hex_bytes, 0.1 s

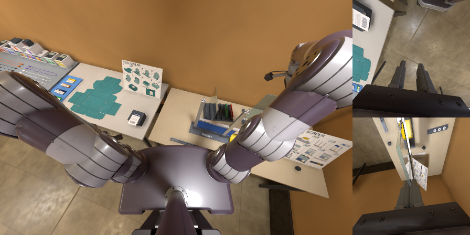R 512 437 327, 41 90 -14, 31 0 95, 5. L -383 648 166, -22 98 3, 1 4 -100, 28. Base. Head 0 62. Camera 1777, 0 88 47, 100 0 0

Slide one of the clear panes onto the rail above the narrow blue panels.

8697F88E6800800800FEC800800800800800800B3B800800800800800
